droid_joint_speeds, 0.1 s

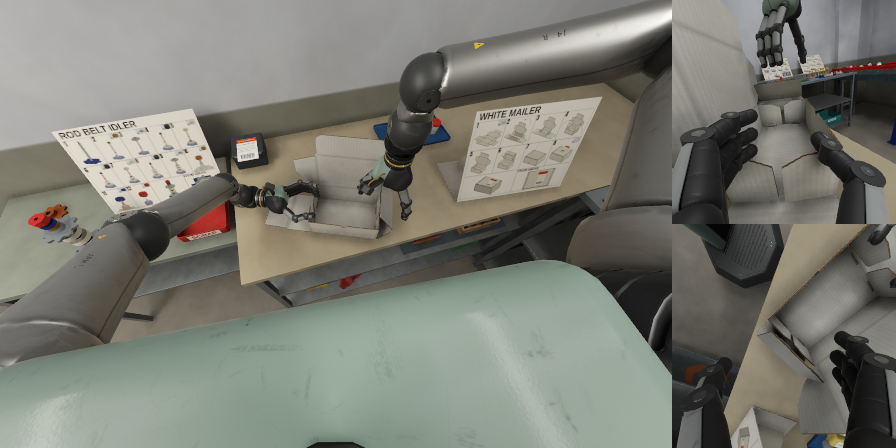R joints 111 44 -116 125 -72 5 135, 431 -205 190, 1 0 -100, 83 55 1, 114, tips 0 -71 145, 23 64 147, 0 61 147, -23 65 147. L joints 57 19 -90 43 -45 77 91, 520 -11 93, -30 -95 0, -93 29 -21, 61, tips 0 40 145, 23 -38 147, 0 -38 147, -23 -38 146. Torso joints 838. Base. Head -11 62. Camera 117 -12 696, 46 -9 -88, -18 -98 0

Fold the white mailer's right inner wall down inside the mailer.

[0.15, 0.68, -0.15, 0.23, 0.05, -0.25, -1.23, 0.21, 0.000, 0.029, 0.003, 0.000, -0.031, 0.002, 0.000, -0.033, 0.004, 0.000, -0.036, 0.002, 0.00, -0.02, -0.02, -0.03, 0.02, 0.02, 0.00, 0.47, 0.000, 0.000, 0.000, 0.000, 0.000, 0.000, 0.000, 0.000, 0.000, 0.000, 0.000, 0.000, 0.006, 0.000, 0.000, 0.00, 0.00, 0.00]
